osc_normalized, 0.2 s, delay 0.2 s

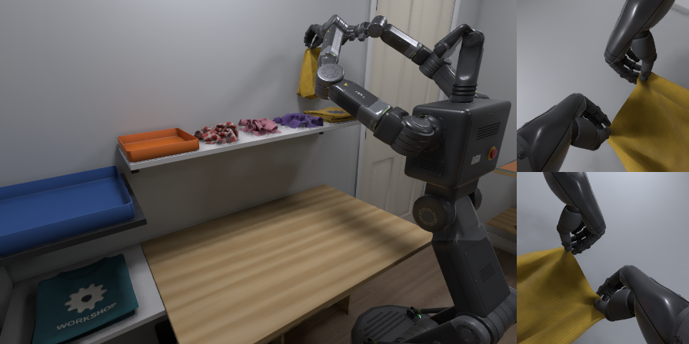R 656 -77 1562, 77 0 -64, 56 50 66, 0, tips 18 39 124, 22 54 126, 4 52 127, -13 47 122, -28 48 109. L 656 55 1561, 77 0 -64, -59 41 -70, 0, tips 15 -40 123, 22 -53 126, 4 -50 125, -13 -47 122, -27 -49 109. Base. Camera -482 1042 1493, 81 -47 -35, -52 -86 -5

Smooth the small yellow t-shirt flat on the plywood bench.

[-0.126, 0.004, -0.217, 0.000, 0.000, 0.000, 1.00, 0.000, 0.000, 0.000, 0.000, 0.000, 0.000, 0.000, 0.000, 0.000, 0.000, 0.000, 0.000, 0.000, 0.000, 0.000, -0.126, -0.003, -0.217, 0.000, 0.000, 0.000, 1.00, 0.000, 0.000, 0.000, 0.000, 0.000, 0.000, 0.000, 0.000, 0.000, 0.000, 0.000, 0.000, 0.000, 0.000, 0.000, 0.000, 0.000, 0.000]
